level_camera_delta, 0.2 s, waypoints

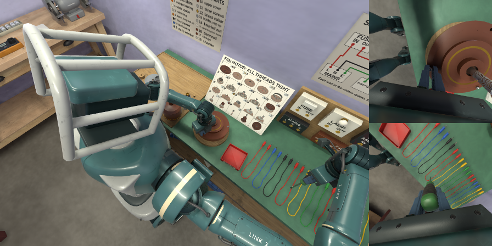R 440 656 154, 0 100 0, 94 0 35, 29. L 73 832 441, 0 100 -1, 87 1 49, 8. Base. Camera 928, -3 85 52, 100 3 0

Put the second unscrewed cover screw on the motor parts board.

R500500500500500500472 L500488500500500500497 B500500500
